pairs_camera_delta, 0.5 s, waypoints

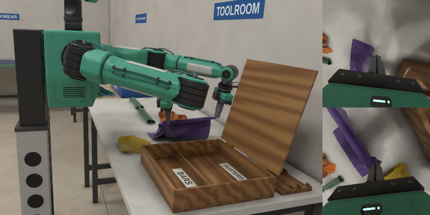R 33 63 1430, 7 89 45, -14 45 -88, 2. L 270 33 1484, -19 91 37, 27 41 -87, 2. Base. Camera 1378, 4 -97 -24

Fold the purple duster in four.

R: position x=-1 y=+14 z=-10 rotation rx=-2.8 ry=-2.3 rz=-1.0 grip=-2 | L: position x=+5 y=+11 z=-9 rotation rx=-2.2 ry=+0.3 rz=-1.3 grip=-2 | base forward=+0 left=+0 turn_left=+0.0
